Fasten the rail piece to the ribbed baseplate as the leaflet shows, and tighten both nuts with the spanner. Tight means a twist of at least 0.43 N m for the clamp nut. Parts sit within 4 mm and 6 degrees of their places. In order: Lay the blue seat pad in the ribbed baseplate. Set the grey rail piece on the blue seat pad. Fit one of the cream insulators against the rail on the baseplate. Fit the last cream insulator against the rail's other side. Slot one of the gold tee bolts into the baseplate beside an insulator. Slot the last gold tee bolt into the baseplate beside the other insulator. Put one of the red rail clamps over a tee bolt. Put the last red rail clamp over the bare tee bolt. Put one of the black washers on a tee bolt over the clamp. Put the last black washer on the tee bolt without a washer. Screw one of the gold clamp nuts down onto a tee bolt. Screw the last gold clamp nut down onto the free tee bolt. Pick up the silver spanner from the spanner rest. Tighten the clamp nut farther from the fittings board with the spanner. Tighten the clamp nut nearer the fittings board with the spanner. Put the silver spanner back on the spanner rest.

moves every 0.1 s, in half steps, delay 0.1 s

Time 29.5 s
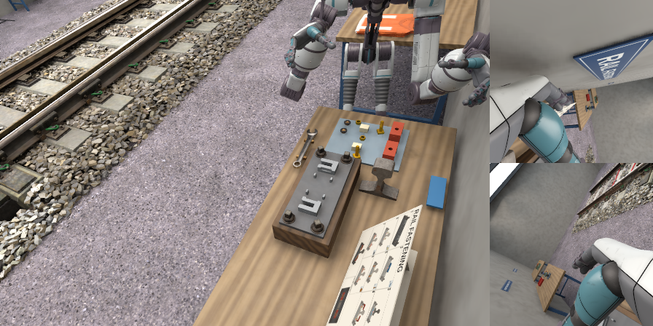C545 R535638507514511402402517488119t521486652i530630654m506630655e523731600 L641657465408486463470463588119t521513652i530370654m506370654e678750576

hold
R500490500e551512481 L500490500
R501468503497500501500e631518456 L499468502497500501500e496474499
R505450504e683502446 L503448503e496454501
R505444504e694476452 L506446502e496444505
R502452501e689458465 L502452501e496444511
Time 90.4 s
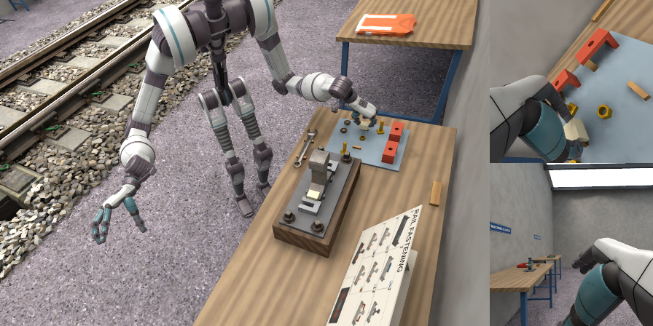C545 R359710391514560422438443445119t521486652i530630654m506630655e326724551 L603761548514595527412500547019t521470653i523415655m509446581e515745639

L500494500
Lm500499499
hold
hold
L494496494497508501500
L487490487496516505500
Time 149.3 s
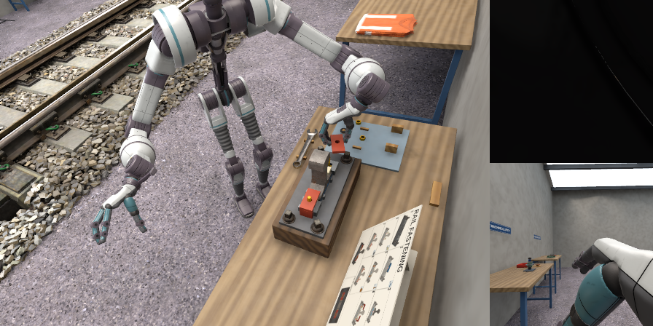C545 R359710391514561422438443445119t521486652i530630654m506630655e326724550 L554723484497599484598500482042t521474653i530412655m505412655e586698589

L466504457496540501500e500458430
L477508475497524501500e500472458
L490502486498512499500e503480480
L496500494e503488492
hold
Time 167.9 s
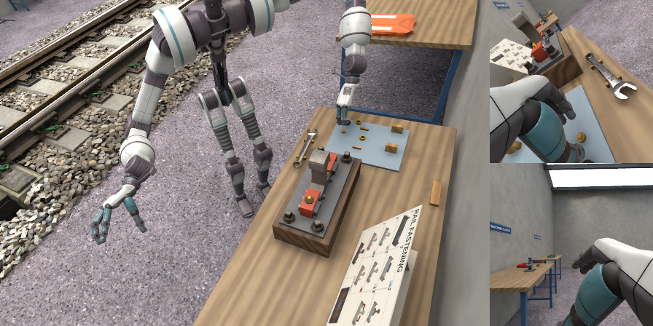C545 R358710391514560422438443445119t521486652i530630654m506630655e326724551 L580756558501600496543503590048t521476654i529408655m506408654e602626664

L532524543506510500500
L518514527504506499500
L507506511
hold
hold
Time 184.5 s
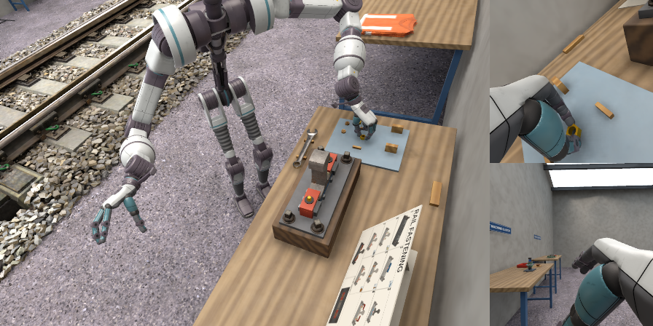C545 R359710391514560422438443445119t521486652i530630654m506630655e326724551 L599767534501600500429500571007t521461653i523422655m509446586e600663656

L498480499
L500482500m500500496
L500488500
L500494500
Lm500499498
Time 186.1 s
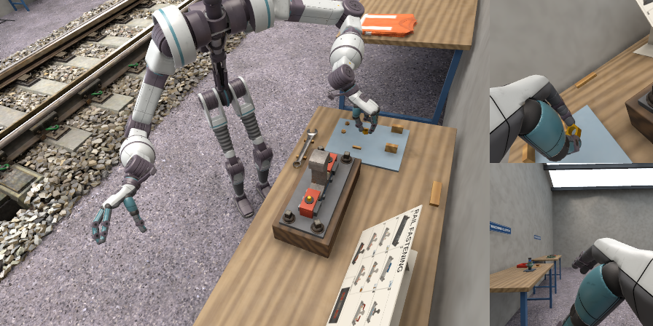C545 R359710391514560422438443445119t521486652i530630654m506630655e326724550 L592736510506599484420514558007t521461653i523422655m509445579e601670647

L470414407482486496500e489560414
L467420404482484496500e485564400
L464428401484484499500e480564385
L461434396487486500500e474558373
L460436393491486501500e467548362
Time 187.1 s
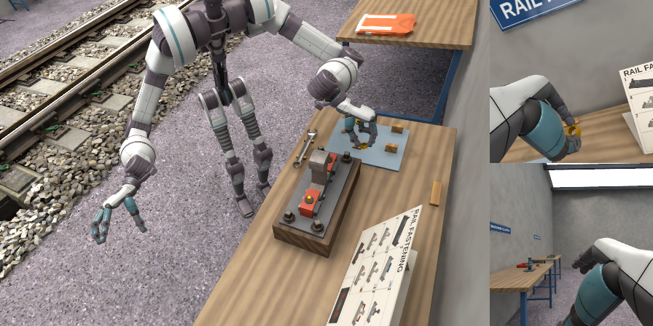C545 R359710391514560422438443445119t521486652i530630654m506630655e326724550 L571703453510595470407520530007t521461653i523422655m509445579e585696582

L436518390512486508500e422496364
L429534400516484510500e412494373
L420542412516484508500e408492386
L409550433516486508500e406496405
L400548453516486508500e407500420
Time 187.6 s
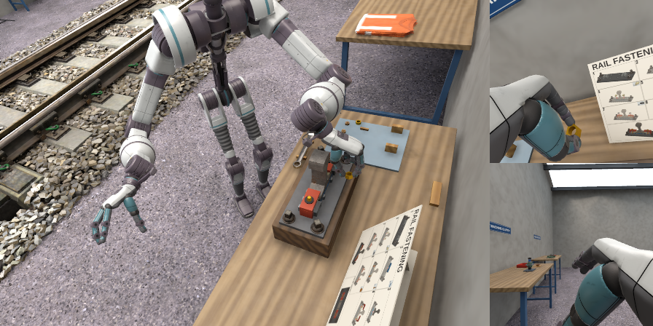C545 R359710391514561422438443445119t521486652i530630654m506630655e326724550 L551711427506599485402508518007t521461653i523422655m509445579e563694545

L405540474515488505500e423498440
L413534489511490504500e476458452
L420526498509492503500e518414453
L431524504509494505500e519412458
L440528509509494505500e503442467
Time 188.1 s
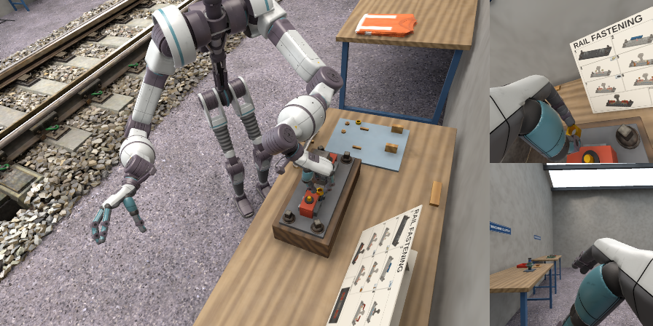C545 R358710391514560421438443445119t521486652i530630654m506630655e326724550 L526720422503600497400503509007t521461653i523422655m509445579e550685528

L458520507e494472479
L478512503503498503500e494490492
hold
hold
hold
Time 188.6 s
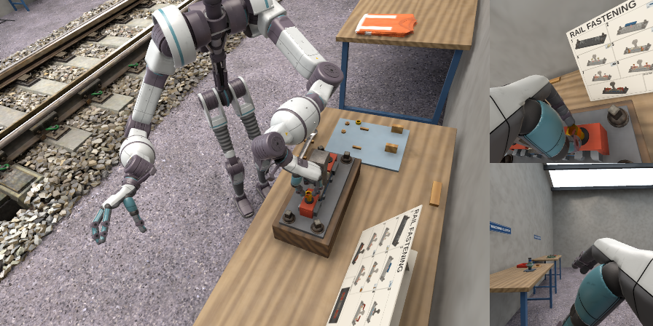C545 R358710391514560422438443445119t521486652i530630654m506630655e326724550 L518724423501600500400501506007t521461653i523422655m509445579e549677523

hold
L498502499t503489497
Le507488498
L501506498e510482497
L503506497e508484496
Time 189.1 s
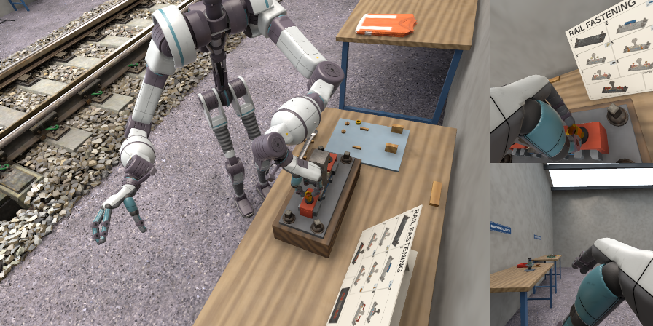C545 R358710391514560422438443445119t521486652i530630654m506630655e326724551 L518724423501600500400501507007t522461653i523422655m509445579e550677523

L500510500e507488498
L500508500e507486498
L501506498499500502500e507486498
L501504498t501490497e505486498
hold
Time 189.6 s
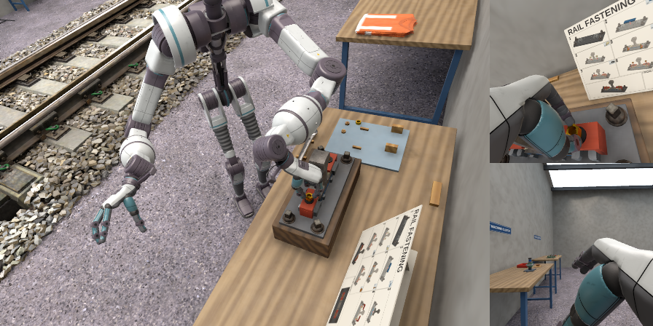C545 R359710391514560422438443445119t521486652i530630654m506630655e326724550 L518726423500600500400500506007t522461653i523422655m509445579e552672522

L500500500
hold
hold
L500500500500530500500
L498500499500558500500
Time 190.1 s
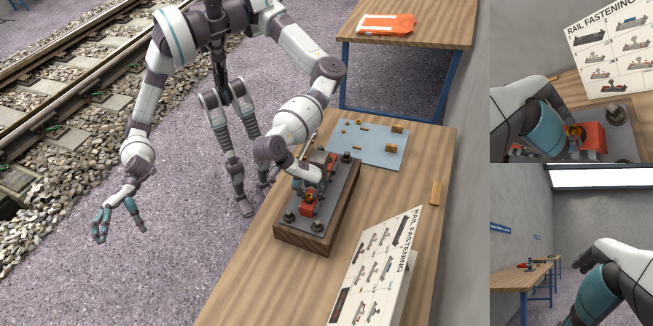C545 R358710391514560422438443445119t521486652i530630654m506630655e326724551 L518727423500600500400500509007t522461653i523422655m509445579e552672522

L501500503499568502500e565480539
L501500503499566502500t500492498i501508498
L500500500499542502500t500497499i501503499
Lt500501500i500499500
hold
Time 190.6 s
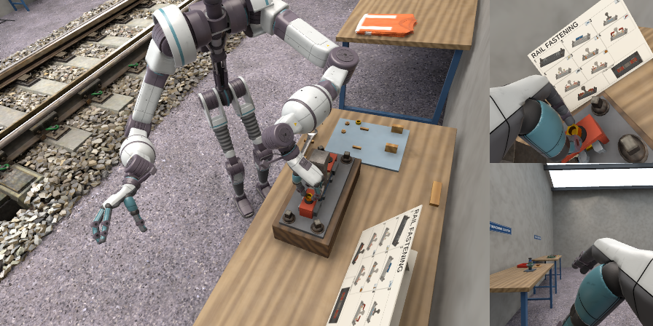C545 R359710391514560422439443445119t521486652i530630654m506630655e326724551 L518727423500600500417500555008t523461653i523421655m509445579e565668530

Lt500501500
Lt500501500i500499500
Lt500503500i500497500
Lt500507500i499493500m500501504
Lt500508500i499493500m500501508
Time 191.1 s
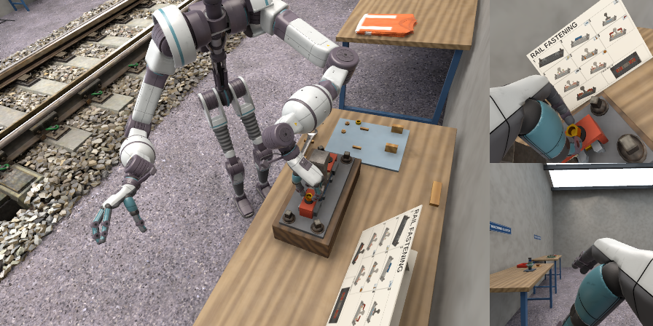C545 R359710391514560422439443445119t521486652i530630654m506630655e326724551 L518727423500600500417500555013t522464653i523418655m509445579e566668530

Lt499507500m500502509
Lm500500508
Lm500500506
Lm500500503
Lm500499503
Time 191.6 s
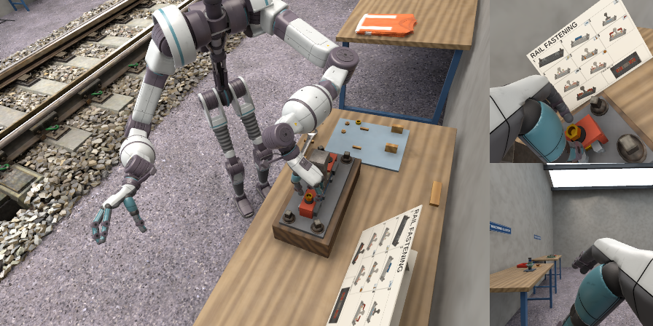C545 R359710391514560422438443445119t521486652i530630654m506630655e326724551 L518727423500600500417500555023t522472653i522412655m509446591e566668530

hold
hold
L522506499500498500500
L543512498501494498500
L547510497e516496510
L535504495t500498500e515492507
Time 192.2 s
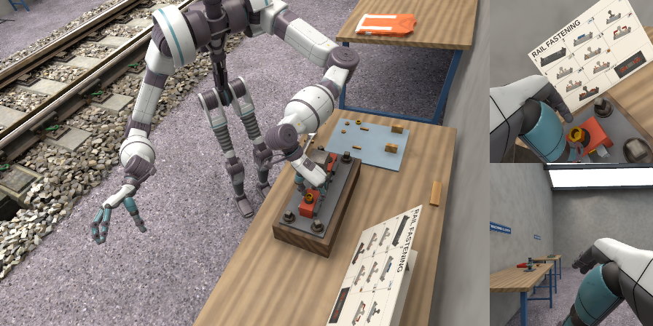C545 R358710391514560422438443445119t521486652i530630654m506630655e326724551 L523728423500600500416500554025t521474653i522412655m509445593e567668532

L530502487t501495500e506492502
L523500476t502494500
L511498468t504493500
L496500467t505494500
L485498470
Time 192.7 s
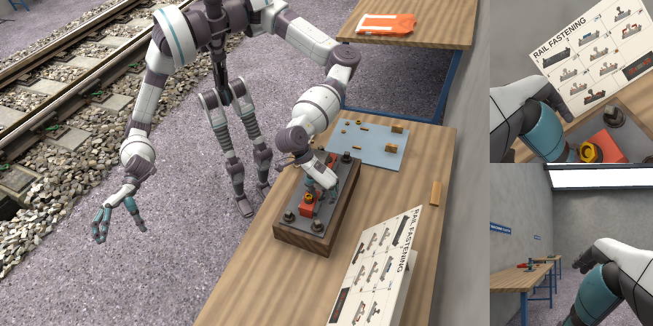C545 R359710391514560422439443445119t521486652i530630654m506630655e326724550 L530729419500600501415500553024t518473653i522412655m509445593e568667531

L474500476t506500501
L466500488498498499500t505503501
L464500500t503505501
L468500512t501507501
L478500522t499508501e505500504
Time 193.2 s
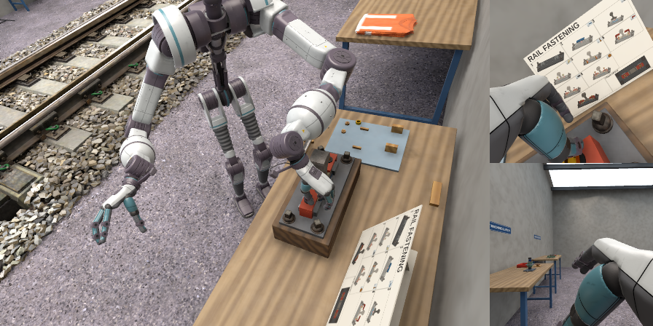C545 R358710391514561422438443445119t521486652i530630654m506630655e326724551 L524729414500600500415500553017t525466653i522412655m509445593e562667527

L490502530t497508500
L500500532t496507500
L512500527t494505500
L523500520t493501500
L530502510t493498499
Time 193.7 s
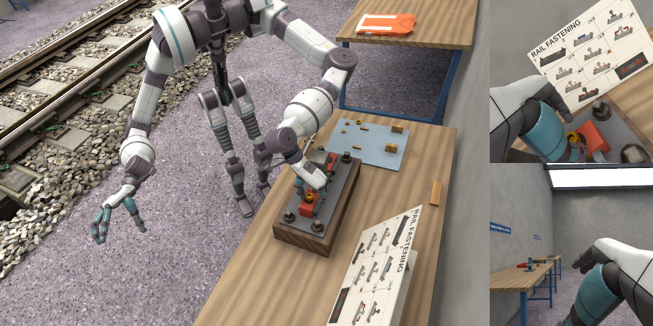C545 R358710391514560422438443445119t521486652i530630654m506630655e326724551 L522729421500600500415501552029t526478654i522412655m509445593e565668530

L532502500t495495499
L527500488t498493499
L520500477t500492499e498488493
L510500470t503492499
L500500468t505493500
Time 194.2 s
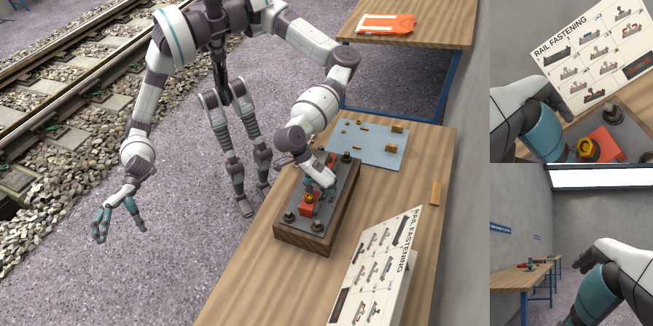C545 R359710391514560422439443445119t521486652i530630654m506630655e326724550 L529729420500600500415500553027t516476653i522412655m509445593e568667532

L487500470t506495500
L474500476t507499501
L466500488t507503501
L464500500t505505501
L468500512t502507501
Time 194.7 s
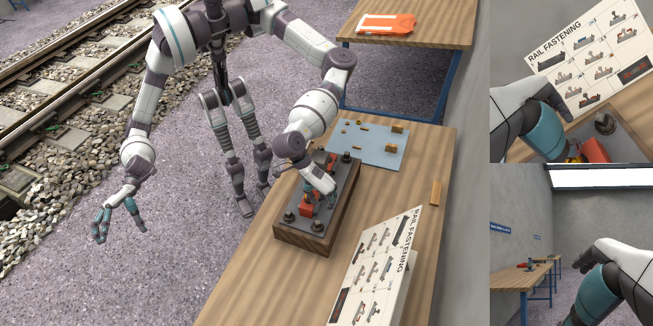C545 R359710391514560422439443445119t521486652i530630654m506630655e326724550 L526729414500600500415500553016t522465652i522412655m509445593e563667528

L478502522t499508501
L490502530t497508501
L500502532t496507501e519498517
L512502527t495505501
L523500520t494501500
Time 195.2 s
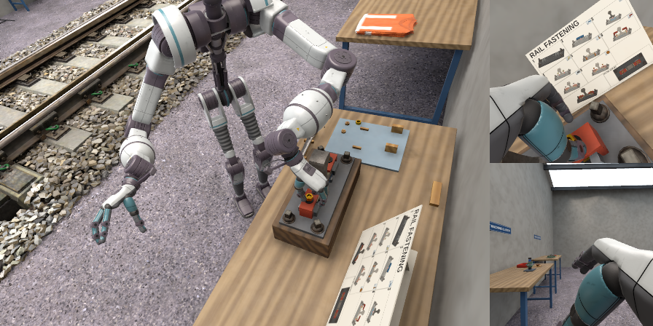C545 R358710391514560422438443445119t521486652i530630654m506630655e326724551 L521729419500600500415500552026t526475654i522412655m509445593e564668529

L530502512
L532500500t496496499
L530500487t497494499
L523500476t499492499
L512500470t502491499
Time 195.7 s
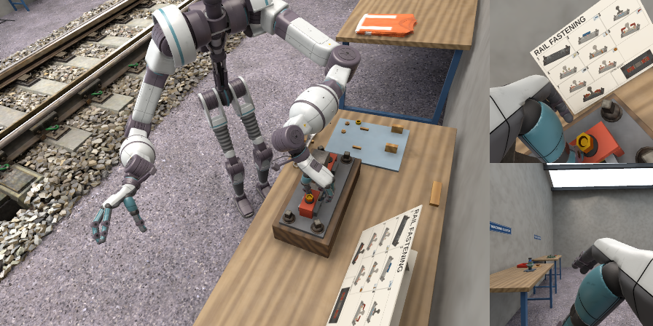C545 R359710391514560422439443445119t521486652i530630654m506630655e326724551 L528729422500600500415500553030t517479654i522412655m509445593e568668533

L498500468t505492500
L484500471t506494500
L474500476t507498500e478494478
L468502487t507503501
L465502499t505506501
